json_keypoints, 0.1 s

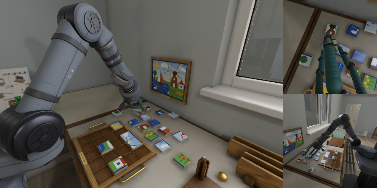R 695 130 76, 57 30 -77, 75 -58 32, 61. Base. Camera 218 -410 431, 63 68 -37, 73 -68 -1
{"arm": {"points": [627.6, 93.9, 168.0, 665.1, 153.5, 62.7, 725.8, 106.6, 89.0]}, "base": [0.0, 0.0, 0.000]}

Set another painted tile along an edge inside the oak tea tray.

{"arm": {"points": [576.5, 78.4, 167.2, 600.2, 143.2, 61.7, 666.6, 112.3, 85.9]}}
